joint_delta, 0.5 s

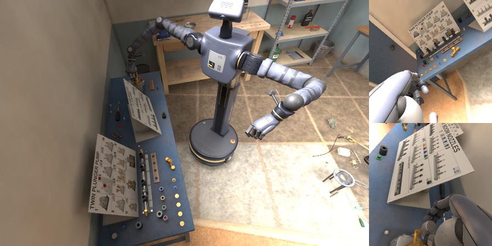R joints 14 99 -48 77 152 -47 -84, 394 -602 964, 0 0 -100, 82 57 0, 18, tips 14 31 124, 24 63 125, 7 65 125, -10 42 57, -22 41 51. L joints 111 99 -94 109 104 -71 -19, 419 460 1154, 0 0 -100, -88 48 0, 23, tips 17 -21 106, 16 -73 108, 6 -44 74, -10 -40 66, -21 -39 60. Torso joints 771. Base. Camera 998 563 1860, -45 -45 -77, -68 73 -4

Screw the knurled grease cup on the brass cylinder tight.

R500508490510512522511486t504514496i498495498m499492497r500501499l500500500 L500500500500500500500501t500500500i500500500m500500500r500500500l500500500 B500500500
